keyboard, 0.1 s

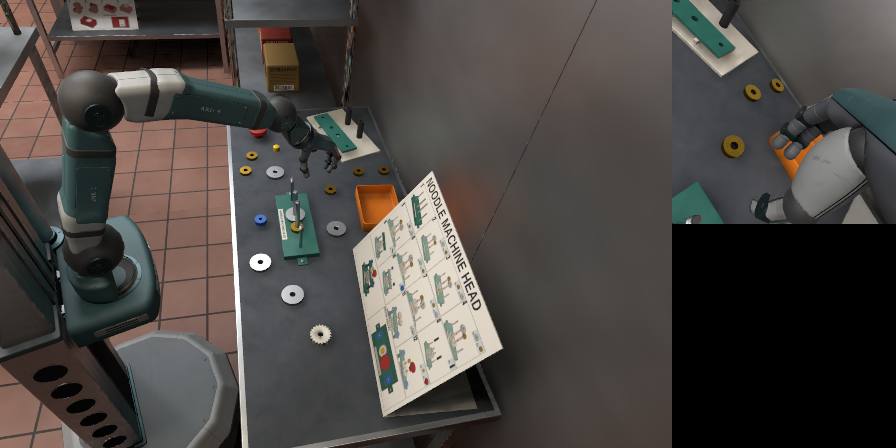R 4 756 885, -1 100 -1, 86 1 51, 47, tips 15 16 124, 24 78 125, 7 77 125. Base. Camera 883, 5 73 68, 100 -7 0

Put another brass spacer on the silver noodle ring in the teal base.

> d11 f10 w15 q1 x1
